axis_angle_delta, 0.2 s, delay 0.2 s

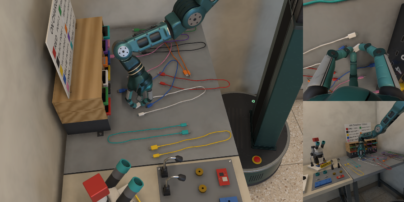R 464 292 37, 7 5 -100, 93 -38 4, 12, tips 0 -10 153, 22 12 155, -7 4 149. Base. Camera 245 1081 1058, 13 -61 -78, -99 -14 -6

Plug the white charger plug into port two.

position: 0.8 0.8 -0.8; rotation: -0.75 0.66 0.00 1.1; gripper: 0.0; thumb: 0.0 0.0 0.0; index: -0.8 -0.5 -0.3; middle: 0.4 -0.2 -0.2
base: 0.0 0.0 0.0
